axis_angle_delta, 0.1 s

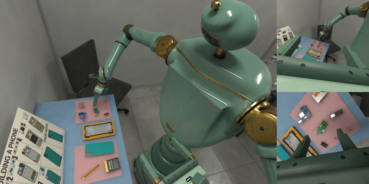R 353 -461 120, 29 -9 -95, -67 -73 -13, 70. L 346 128 455, 3 -99 -10, -99 -2 -10, 110. Base. Camera 542 258 898, -41 -58 -70, -86 50 9

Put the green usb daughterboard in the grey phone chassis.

right position: 0.4 0.0 -1.4; rotation: 0.30 0.20 -0.93 8.6; gripper: 6.4
left position: 0.0 0.0 0.0
